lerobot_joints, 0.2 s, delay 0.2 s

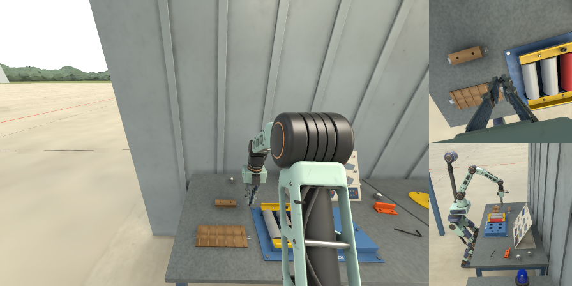R joints 3 28 -2 96 2 56 -5, 536 -39 125, 0 1 -100, -1 -100 -1, 10. Torso joints 301. Base. Camera 12 135 664, 91 0 -41, 0 -100 0
{"j1.pos": 3.1, "j2.pos": 27.7, "j3.pos": -2.1, "j4.pos": 96.0, "j5.pos": 1.7, "j6.pos": 56.3, "j7.pos": -5.2, "grip.pos": 7, "t1.pos": 301.5, "forward.pos": 0.0, "left.pos": 0.0, "turn_left.pos": 0.0}

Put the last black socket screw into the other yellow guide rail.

{"j1.pos": 10.3, "j2.pos": 19.3, "j3.pos": -4.0, "j4.pos": 109.6, "j5.pos": 1.7, "j6.pos": 51.0, "j7.pos": -14.4, "grip.pos": 0, "t1.pos": 301.5, "forward.pos": 0.2, "left.pos": 0.0, "turn_left.pos": 0.0}
